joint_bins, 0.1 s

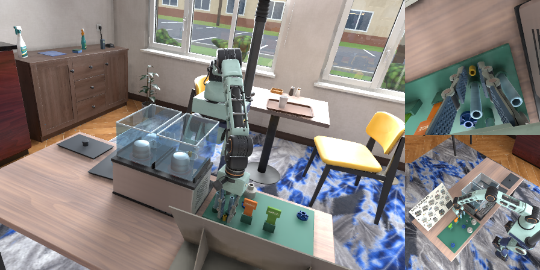R joints -20 66 9 65 -12 49 39, 598 267 34, 0 -1 -100, -13 -99 1, 24. Torso joints 348. Base. Camera 1327 389 691, -85 -29 -44, -37 92 11

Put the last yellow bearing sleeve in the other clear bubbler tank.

129 128 129 127 128 129 127 0 128 128 128 128
